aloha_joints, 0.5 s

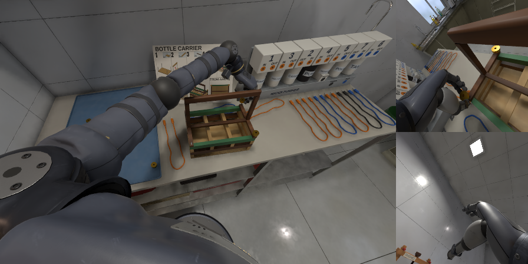R joints 137 20 -66 101 22 -77 69, 418 17 907, 98 20 -2, 1 5 100, 96, tips 15 -12 123, 21 106 124, 4 106 125, -13 107 122, -28 104 102. L joints 71 9 -54 36 86 -77 -66, 677 59 155, 0 0 -100, -11 99 0, 19, tips 15 -28 125, 23 -61 125, 6 -62 125, -10 -43 58, -21 -41 52. Torso joints 743. Base. Head 25 55. Camera 116 30 643, 52 24 -82, 42 -91 0
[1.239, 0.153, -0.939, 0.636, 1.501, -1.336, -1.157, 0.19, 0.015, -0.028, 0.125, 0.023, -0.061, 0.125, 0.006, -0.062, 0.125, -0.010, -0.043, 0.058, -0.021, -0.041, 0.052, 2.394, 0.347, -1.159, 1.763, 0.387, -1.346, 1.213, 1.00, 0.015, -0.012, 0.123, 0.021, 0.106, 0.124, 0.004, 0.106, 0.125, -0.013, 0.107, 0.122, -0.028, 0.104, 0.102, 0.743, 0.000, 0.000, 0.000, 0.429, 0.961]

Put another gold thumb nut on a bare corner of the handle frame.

[1.220, 0.150, -0.937, 0.629, 1.496, -1.321, -1.174, 0.04, 0.016, -0.035, 0.123, 0.023, -0.057, 0.124, 0.006, -0.060, 0.124, -0.010, -0.043, 0.057, -0.021, -0.041, 0.052, 2.395, 0.346, -1.160, 1.762, 0.387, -1.346, 1.213, 1.00, 0.015, -0.012, 0.123, 0.021, 0.106, 0.124, 0.004, 0.106, 0.125, -0.013, 0.107, 0.122, -0.028, 0.104, 0.102, 0.743, 0.000, 0.000, 0.000, 0.431, 0.959]
